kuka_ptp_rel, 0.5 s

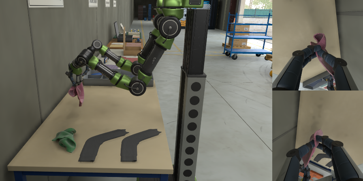R joints -2 20 105 29 -76 164, 646 -113 1089, 15 28 -95, -86 -43 -27, 0, tips 0 -9 144, 12 1 146, -12 2 145. L joints -2 20 104 30 -75 163, 645 105 1085, 15 -29 -94, 85 -45 27, 0, tips 0 7 145, 12 0 145, -12 -6 147. Torso joints 713. Base. Camera 254 1590 1556, 0 -95 -32, -100 -1 2

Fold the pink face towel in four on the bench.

R: PTP_REL {A1 -4.66, A2 3.36, A3 -0.73, A4 -1.62, A5 -2.08, A6 0.49}
R: GRIP(0.3)
L: PTP_REL {A1 5.56, A2 -3.14, A3 3.10, A4 4.06, A5 -2.45, A6 -3.98}
L: GRIP(47.3)
L: SET_thumb({thumb_x 0.0, thumb_y 39.4, thumb_z 9.0})
L: SET_index({index_x 0.0, index_y -36.9, index_z 5.8})
L: SET_middle({middle_x 0.0, middle_y -33.5, middle_z 6.4})
